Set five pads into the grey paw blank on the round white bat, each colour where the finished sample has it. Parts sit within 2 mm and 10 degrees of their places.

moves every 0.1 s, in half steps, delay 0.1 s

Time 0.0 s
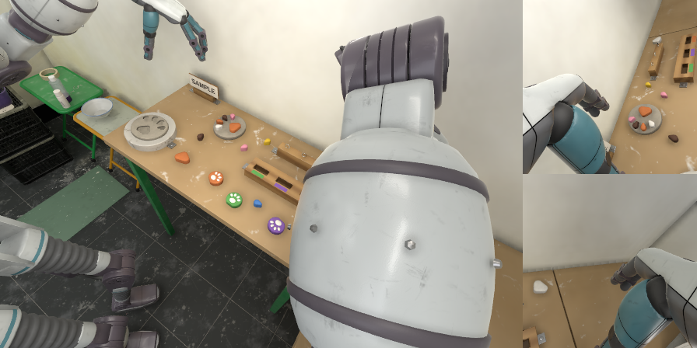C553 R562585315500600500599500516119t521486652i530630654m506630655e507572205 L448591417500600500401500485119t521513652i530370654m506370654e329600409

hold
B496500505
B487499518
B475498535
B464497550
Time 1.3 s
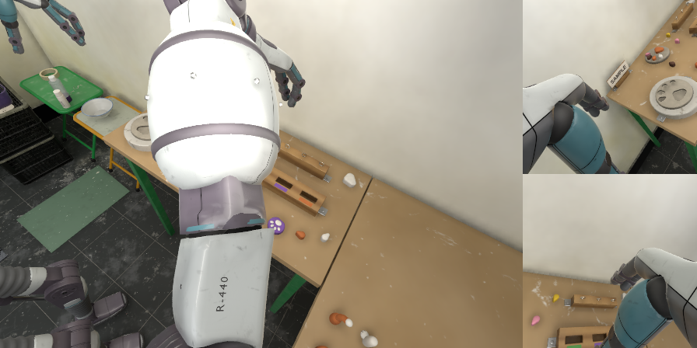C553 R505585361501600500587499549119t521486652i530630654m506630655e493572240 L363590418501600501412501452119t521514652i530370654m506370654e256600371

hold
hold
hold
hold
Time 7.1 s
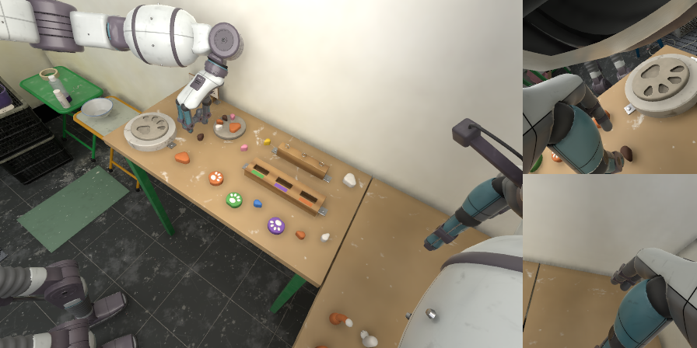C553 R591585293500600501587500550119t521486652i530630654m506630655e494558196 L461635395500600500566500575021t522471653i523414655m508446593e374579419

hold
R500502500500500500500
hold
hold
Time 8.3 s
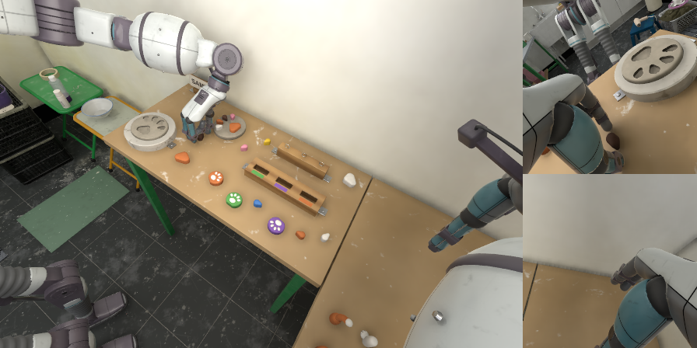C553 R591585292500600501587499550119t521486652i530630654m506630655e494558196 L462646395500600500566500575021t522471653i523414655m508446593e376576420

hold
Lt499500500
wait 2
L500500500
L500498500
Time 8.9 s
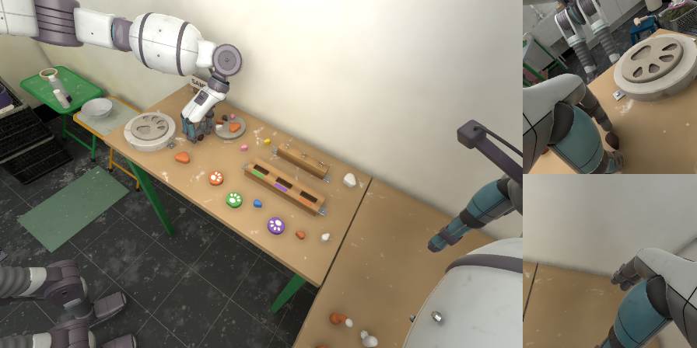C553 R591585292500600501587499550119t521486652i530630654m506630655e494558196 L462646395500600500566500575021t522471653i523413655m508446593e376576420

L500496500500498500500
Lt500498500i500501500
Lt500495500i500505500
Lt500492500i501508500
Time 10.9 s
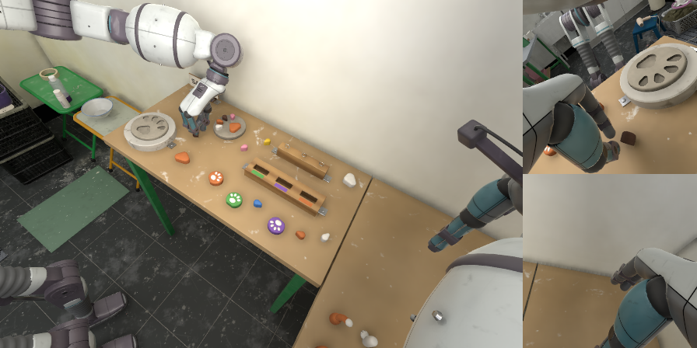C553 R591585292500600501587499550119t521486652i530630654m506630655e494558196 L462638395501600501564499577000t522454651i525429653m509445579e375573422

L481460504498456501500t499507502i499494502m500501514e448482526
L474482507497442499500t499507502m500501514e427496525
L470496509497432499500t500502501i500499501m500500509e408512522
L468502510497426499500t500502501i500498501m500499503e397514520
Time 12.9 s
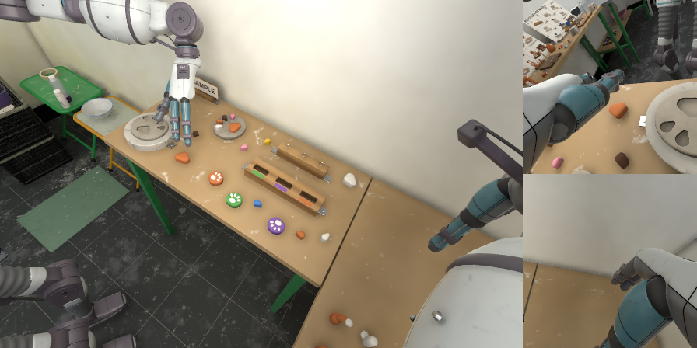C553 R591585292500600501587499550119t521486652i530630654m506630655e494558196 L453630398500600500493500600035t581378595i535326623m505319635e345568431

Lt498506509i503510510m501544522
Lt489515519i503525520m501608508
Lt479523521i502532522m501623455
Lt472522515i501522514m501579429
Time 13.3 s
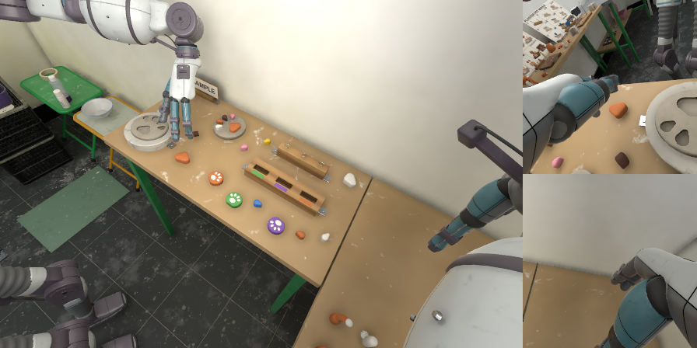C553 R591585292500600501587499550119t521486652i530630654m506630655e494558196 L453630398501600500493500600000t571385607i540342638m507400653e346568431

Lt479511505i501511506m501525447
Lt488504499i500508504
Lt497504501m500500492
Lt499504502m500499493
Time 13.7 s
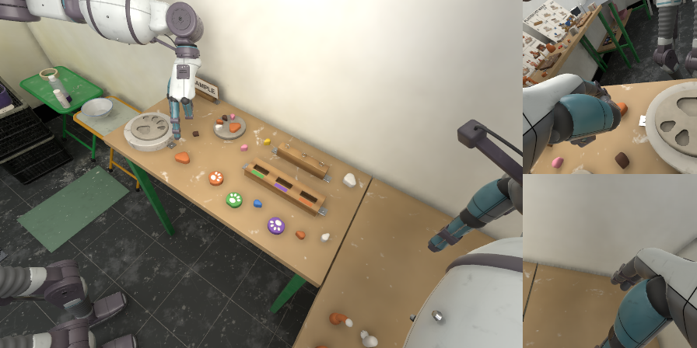C553 R591585292500600501587499550119t521486652i530630654m506630655e494558196 L453630398501600500493500600000t545400615i540362649m508451586e346568431

L500500504499496498500t500504502m500499495
L499500510496492498500
L494500529493480497500
L492500549492464495500
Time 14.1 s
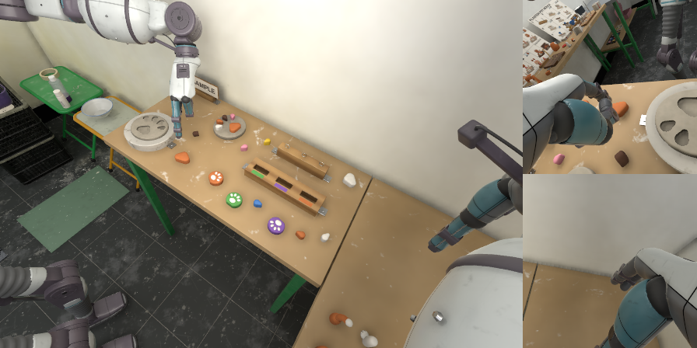C553 R591585292500600501587499550119t521486652i530630654m506630655e494558196 L453630399502600498488502599000t545404617i540364650m508450580e344568431

L489502567491450496500
L487504575492442498500
L489504567492448498500
L494506548492462495500e454486505
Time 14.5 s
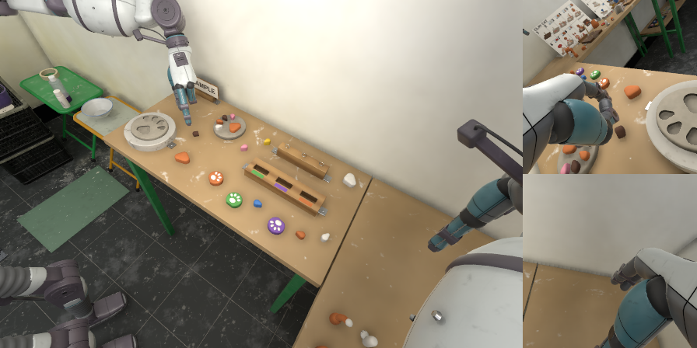C553 R591585293500600501587499550119t521486652i530630654m506630655e494558196 L451631413504600494453508588000t545404617i540364650m508450580e331567433

L498522527492478495500
L497538514495492496500
L498540504494498494500
L498530501494500494500
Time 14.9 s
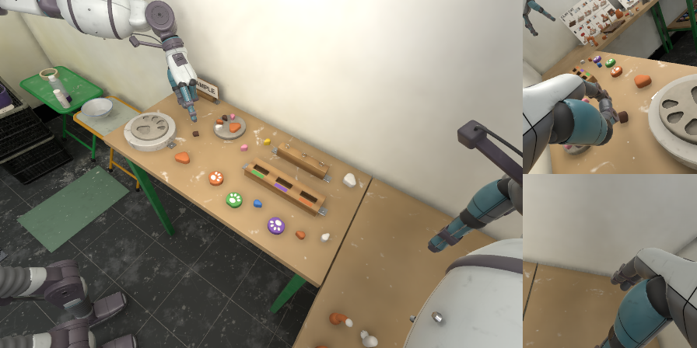C553 R591585292500600501587499550119t521486652i530630654m506630655e494558196 L450637418509599488441515580000t545404617i540364650m508450580e325568432

L498526501495500496500
L500528500
L502530499
L502532499
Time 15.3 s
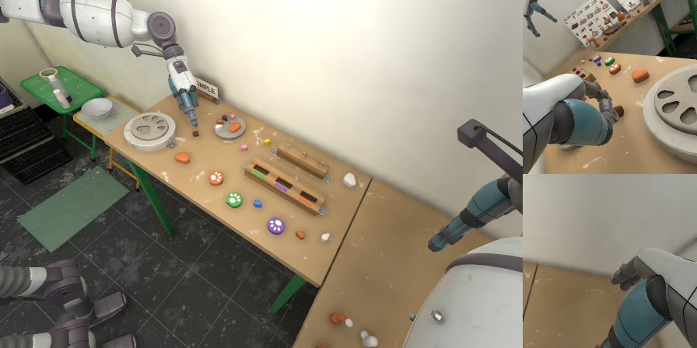C553 R591585292500600501587499550119t521486652i530630654m506630655e494558196 L450643418511598486442518579000t545404617i540364650m508450580e325571431

L500528500
L500520500
L498510501
L500506500
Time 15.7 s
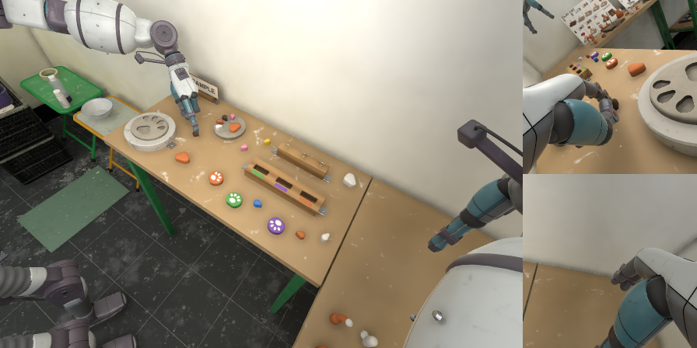C553 R591585292500600501587499550119t521486652i530630654m506630655e494558196 L450648418511598486442518579000t545404617i540363650m508450580e326573430

L503504501501498502500i500501500
L505502501501496502500
L508502502503494501500
L508504502503494501500i499502501
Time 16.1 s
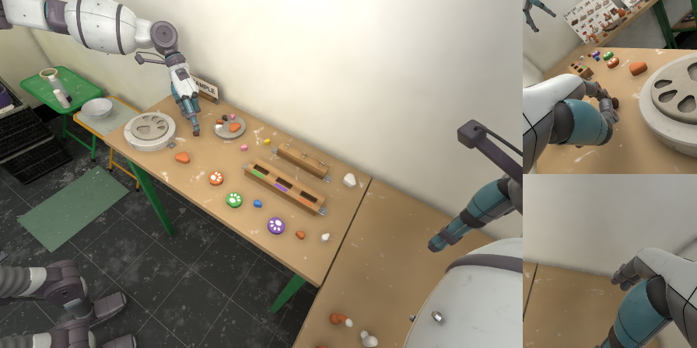C553 R591585292500600501587499550119t521486652i530630654m506630655e494558196 L451648419511598486440518578000t545404617i541363649m508450580e326573430

L508506502502494499500
L508506502502494499500i499503501
L505506501501494502500
L505506501501496502500i500503501e504494502
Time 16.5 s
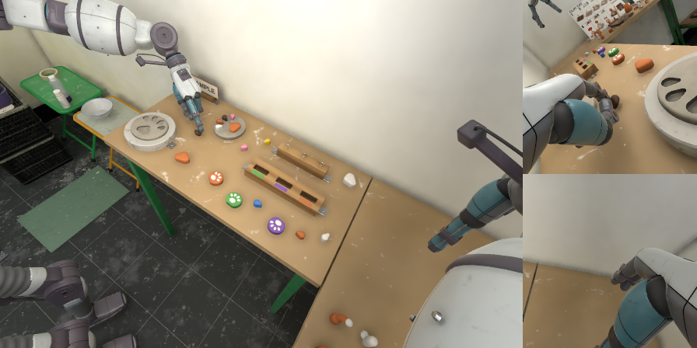C553 R591585292500600501587499550119t521486652i530630654m506630655e494558196 L453648419512598486436518575000t545404617i539364649m508450580e326574430

L507508500503496501500
L508508502502496499500i501502501
L507508500500494500500i501500500
L508502502500492500500i501499500
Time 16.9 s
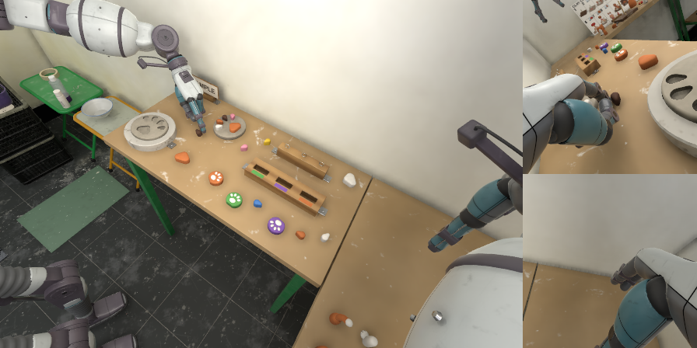C553 R591585292500600501587499550119t521486652i530630654m506630655e494558196 L454650419512598487434518573000t545404617i540366650m508450580e327574430

L511496503502492499500
L511490503502494499500i500499500
L510478501500494500500
L508466502500494500500
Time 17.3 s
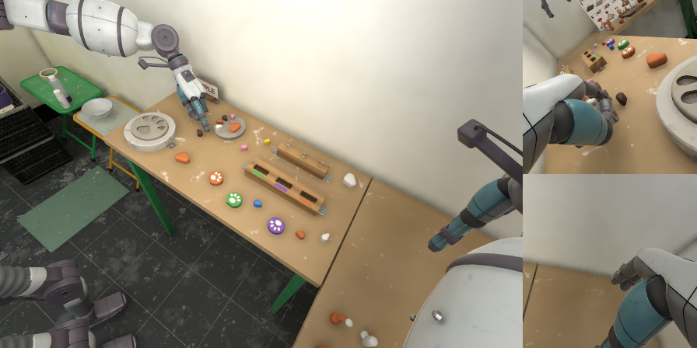C553 R591585292500600501587499550119t521486652i530630654m506630655e494558196 L456649420513598488430517569000t545404617i540364650m508450580e327574430

L504458502500496500500
L500456500
L501468497
L502484492501500502500
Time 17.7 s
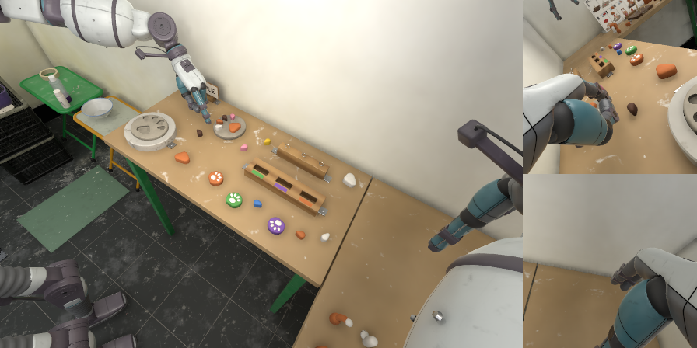C553 R591584292500600501587499550119t521486652i530630654m506630655e494558196 L457639420513598489428517567000t545404617i540364650m508450580e325570431

L505488478505502504500
L508484463507504508500
L509478448508506509500e519484508
L509474441511506510500e524482509
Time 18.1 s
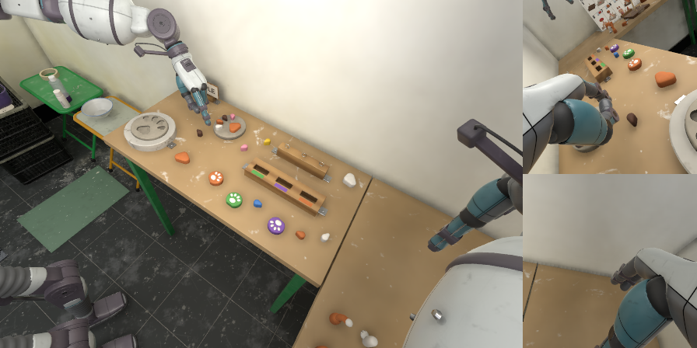C553 R591585293500600501587499550119t521486652i530630654m506630655e494558196 L458637414509599492429512569000t545404617i540364650m508450580e327569432

L510474443511506510500
L509478448508506509500
L506484464507504508500
L504492479
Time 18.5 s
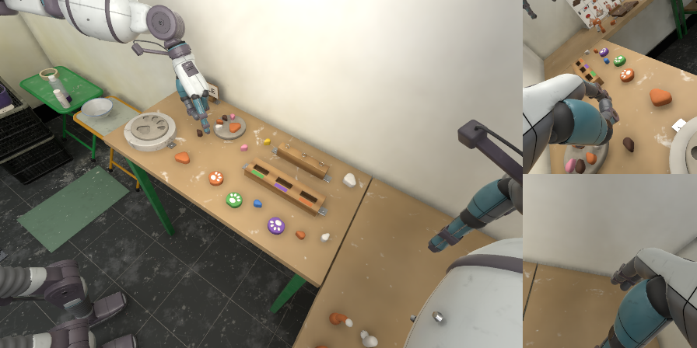C553 R591585292500600501587499550119t521486652i530630654m506630655e494558196 L460631402501600500432501573000t545404617i540364650m508450580e333566433

L501496490
hold
hold
hold
hold
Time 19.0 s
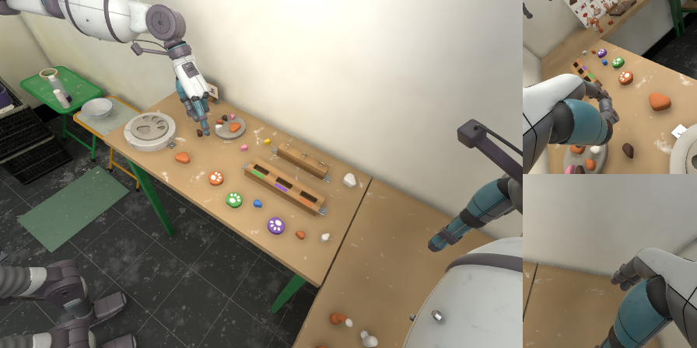C553 R591585292500600501587499550119t521486652i530630654m506630655e494558196 L460631401501600500432500573000t545404617i540364650m508450580e334566433

Lt499504505i498500500
Lt497524523i493502501m500499503
Lt491554537i491504503m501499507
Lt486582532i489507503m501498509
Lt484576515i491506503m501499507
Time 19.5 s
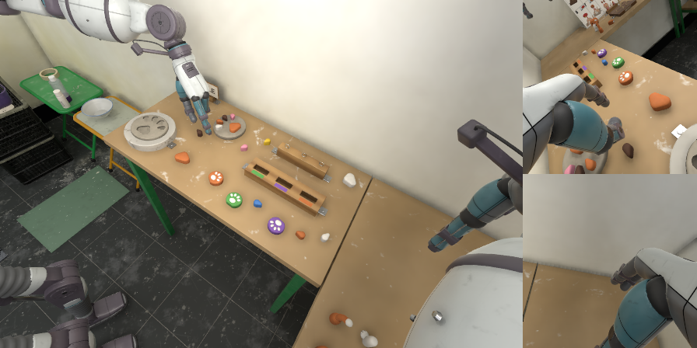C553 R591585292500600501587499550119t521486652i530630654m506630655e494558196 L460631401501600500432500573013t539440648i532366652m508449585e334566433

Lt486549501i492503501m500497506
Lt491525496i495498499
Lt495516495i497499499
Lt498506498m500499501
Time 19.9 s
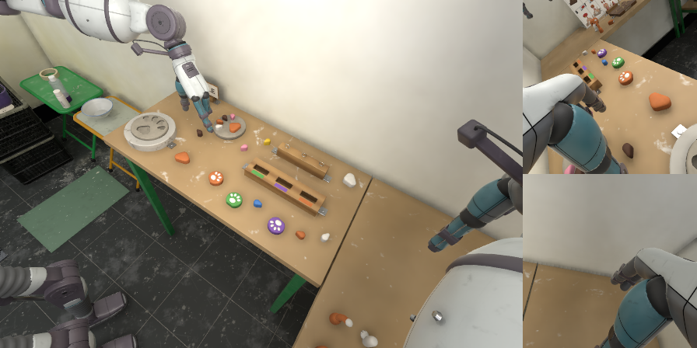C553 R591585292500600501587499550119t521486652i530630654m506630655e494558196 L460631401501600500432500573077t523505654i523371653m509446592e334566433

L500498500t499499499i499503501
L500496500t499492501i499507502
L500494500501504502500t500490501i500510502
L500494500501508502500t500490500i500511501
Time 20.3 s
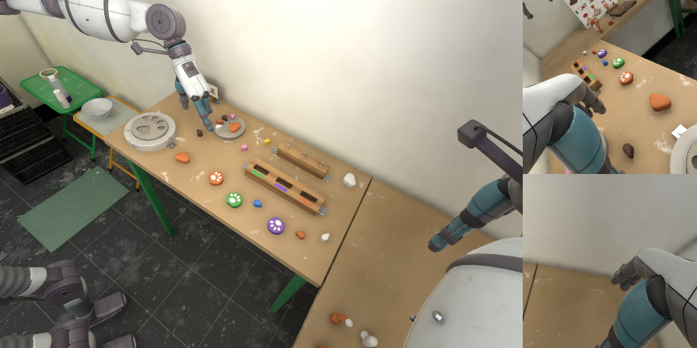C553 R591585292500600501587499550119t521486652i530630654m506630655e494558196 L460630401501600500432500573073t521505653i521376654m509446593e334566433

L501502497500512500500t500490500i500510500
L501516497500516500500t500490500i500510500
L501534497500514500500t500490500i500510500
L500546500500510500500t500489500i500510500
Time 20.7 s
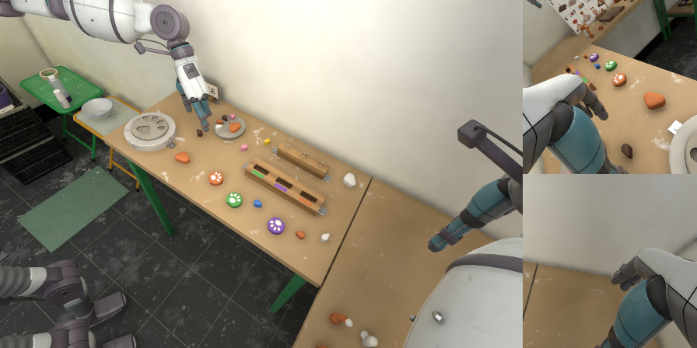C553 R591585292500600501587499550119t521486652i530630654m506630655e494558196 L460632400500600501440500580054t522492654i522390655m509446593e336567433

L499540498500506500500t500491500i500510500
L499524498t500491500i500510500
L500510500t500492500i500511500
Lt500491500i501511500
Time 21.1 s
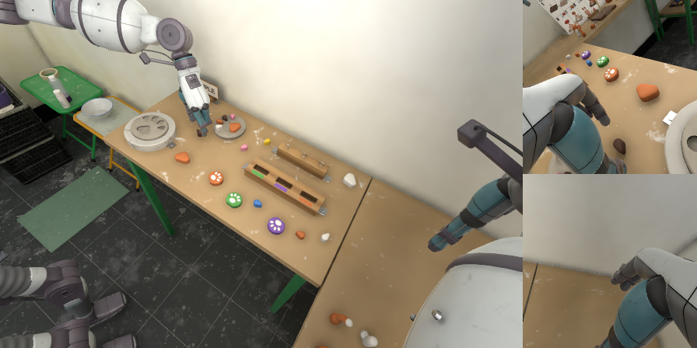C553 R591585292500600501587499550119t521486652i530630654m506630655e494558196 L460639400501600500443500582033t522479654i521405655m509446593e338570431

Lt500491500i501506500
Lt500497500i501506500
Lt500497500
Lt500499499i500504499
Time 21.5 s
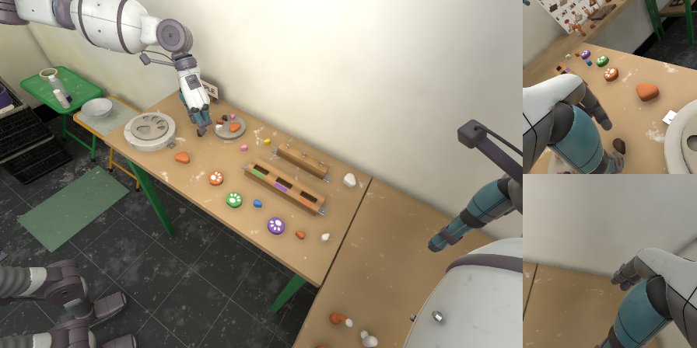C553 R591585292500600501587499550119t521486652i530630654m506630655e494558196 L460640400501600501443500582022t522472654i523413655m509446593e338570431

Lt500494499i500507499m500500497
Lt500498500i499500500m499500500
Lm500500501
Li500497500
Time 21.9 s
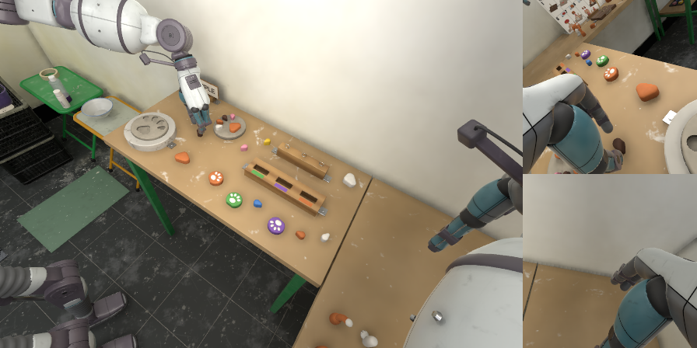C553 R591585292500600501587499550119t521486652i530630654m506630655e494558196 L460640400501600501443500582017t522469653i523416655m508446592e338570431

Lt500501500i500499500
hold
L500504500
L500512500
L500520500e503500498
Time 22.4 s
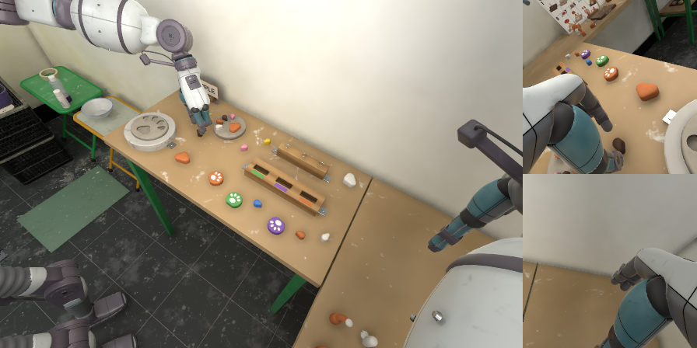C553 R591585292500600501587499550119t521486652i530630654m506630655e494558196 L460640400501600501443500582020t521470653i523414655m509446593e338571431

L500524500500498500500
L500520500
L499516498
L502508499
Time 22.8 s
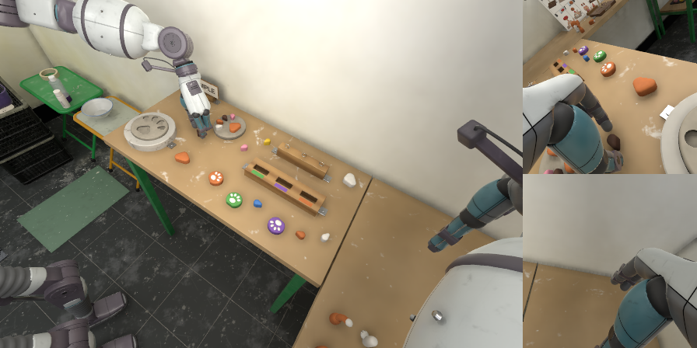C553 R591585292500600501587499550119t521486652i530630654m506630655e494558196 L460645400500600500442500581020t521470653i523414655m509446593e338572430

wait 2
L500500500t500498500i500501500
Lt500495500i500505500
L500502500t500491500i501508500
Lt500495500i501505500
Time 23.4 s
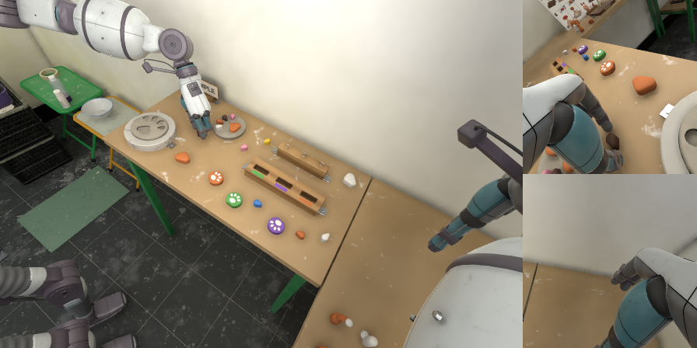C553 R591585292500600501587499550119t521486652i530630654m506630655e494558196 L460645400501600501442500581015t522467653i523417655m509446593e338572430

Lt500496500i501505500
Lt500499499i500502499
Lt500495499i500505499m500500498
Lt501492498i501508498m500501496
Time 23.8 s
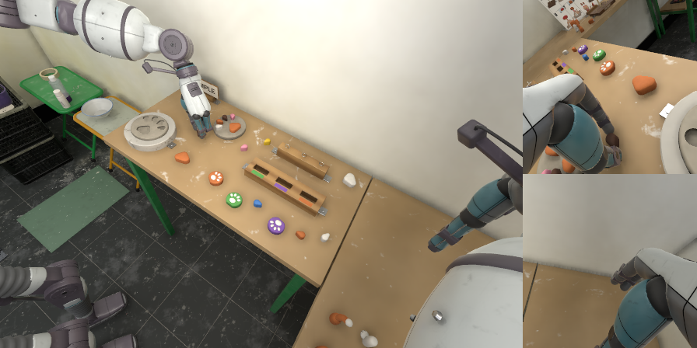C553 R591585292500600501587499550119t521486652i530630654m506630655e494558196 L460646400501600501442500581010t522463653i524421655m509446593e338572430

Lt501491498i501508498
Lt501491498i502509498m500500496
Li501509498m500500496
Lm500500496
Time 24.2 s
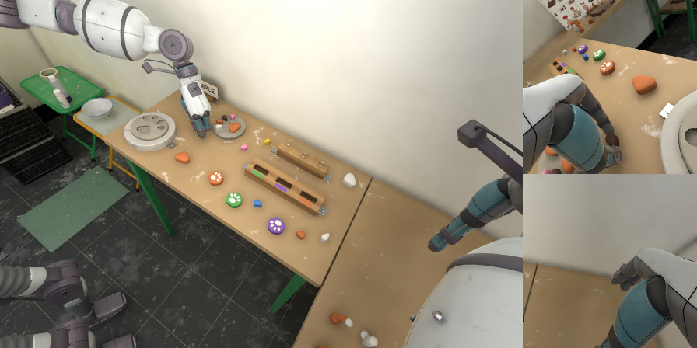C553 R591585292500600501587499550119t521486652i530630654m506630655e494558196 L460646400501600501442500581008t522462653i524422655m509446589e338572430

Lm500500496
L500498500
L500490500m500500496
L500476500
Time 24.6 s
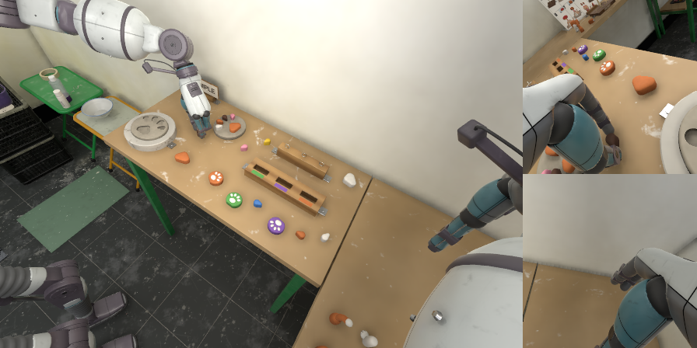C553 R591585292500600501587499550119t521486652i530630654m506630655e494558196 L460645400500600501442500581008t522462653i523422655m509446584e338572430

L497450502500496500500m500500497
L492430502500490500500m500499498
L480438502500474500500
L469460502498456501500
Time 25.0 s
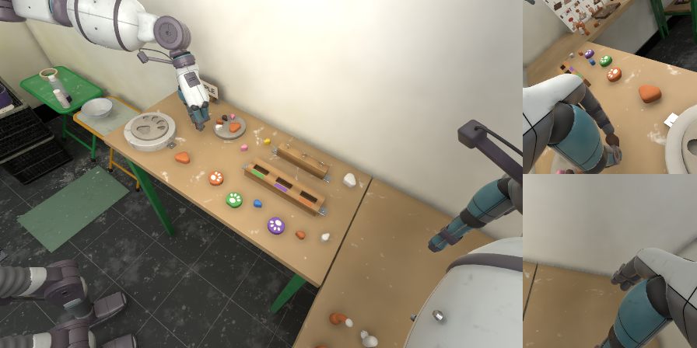C553 R591585292500600501587499550119t521486652i530630654m506630655e494558196 L459636401501600501439500579008t522462653i523422655m509446580e336568432

L456482505498444501500
L452494506500436500500e415458509
L452500506499434498500
L454500505499436498500
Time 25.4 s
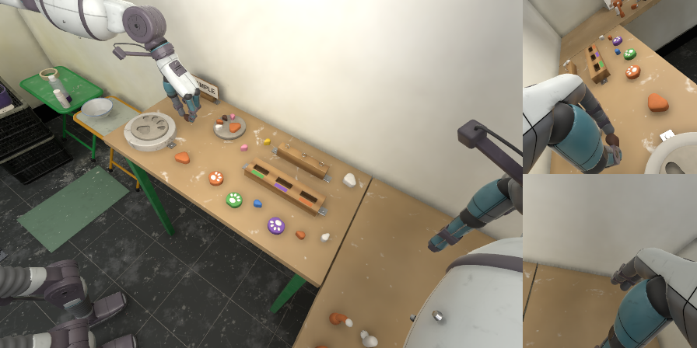C553 R591585293500600501587499550119t521486652i530630654m506630655e494558196 L450630402499600501410499543009t522462653i523422655m509445580e316558435

L453502503502436499500
L454502505502436499500
L454500505502438499500
L449502505500434500500
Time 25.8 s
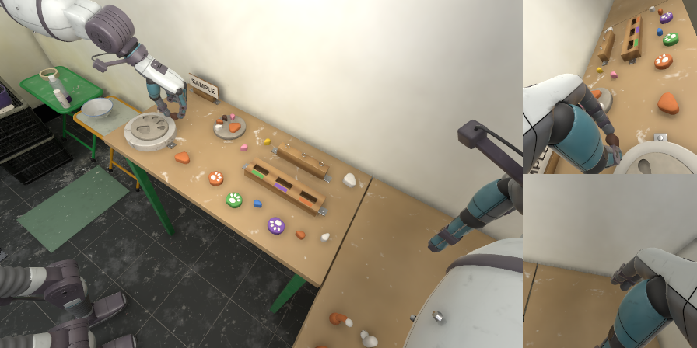C553 R591585292500600501587499550119t521486652i530630654m506630655e494558196 L441630402500600500400500502009t522462653i523422655m509445580e306555434

L450502507500432500500
L457502507503440501500
L467502503503454501500
L482512501501472502500
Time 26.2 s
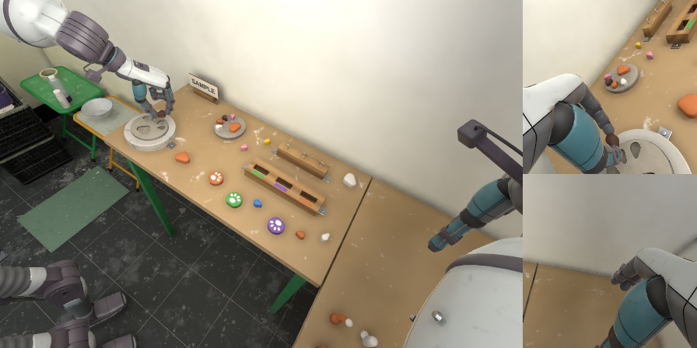C553 R591585292500600501587499550119t521486652i530630654m506630655e494558196 L430630403501600500410500456009t522462653i523422655m509445580e299555432

L493522500501488502500
L497526499
L498520501
L498512501
